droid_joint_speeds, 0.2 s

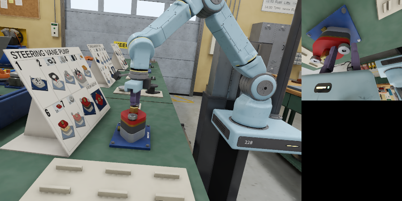R joints 89 38 23 97 -33 57 -148, 215 -506 99, 1 1 -100, -96 26 0, 37. Torso joints 528. Camera 906 -478 312, -96 3 -28, 0 100 9

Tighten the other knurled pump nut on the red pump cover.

[0.13, 0.06, 0.17, -0.05, -0.11, 0.07, -0.69, 0.49, 0.000]
